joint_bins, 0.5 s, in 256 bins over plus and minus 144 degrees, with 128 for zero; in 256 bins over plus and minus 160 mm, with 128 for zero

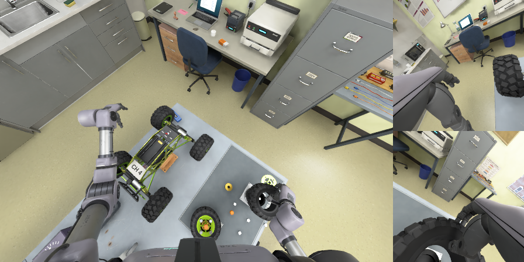R joints -57 28 111 -30 -43 94, 150 -447 950, 0 0 -100, 68 -73 1, 39, tips 14 20 124, 23 73 125, 5 75 124, -12 42 56, -28 40 51. L joints 21 22 82 23 -67 -3, 592 424 1073, 0 0 -100, -100 0 0, 96, tips 15 12 123, 26 -105 124, 5 -106 125, -16 -106 122, -40 -102 103. Torso joints 686. Base. Camera 216 -2 1773, 36 -1 -93, -4 -100 0

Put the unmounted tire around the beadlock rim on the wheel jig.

134 123 118 125 134 126 63 128 128 128 128 128 128 128 128 128 128 128 128 128 128 128 128 128 128 128 128 128 255 128 128 128 128 128 128 128 128 128 128 128 128 128 128 128 128 128 128 128
